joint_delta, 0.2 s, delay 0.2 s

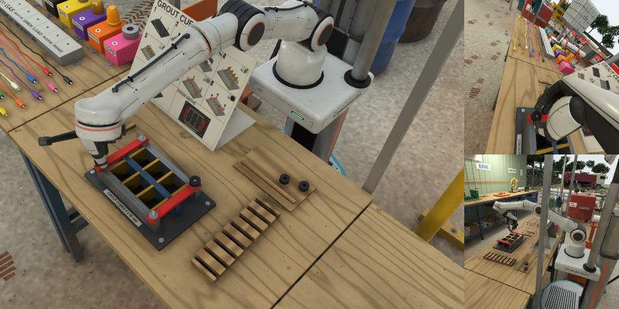R joints 0 59 41 -72 121 79, 754 -116 111, 2 2 -100, -50 -87 -2, 24, tips 17 44 177, 35 89 178, 9 90 178, -14 61 79, -31 60 72. Torso joints 493. Base. Camera 1090 584 1011, -50 -40 -77, -69 72 7

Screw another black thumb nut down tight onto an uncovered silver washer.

R457357707547432581515t504492501i499508500m500507500r500497509l501497509 B500500500
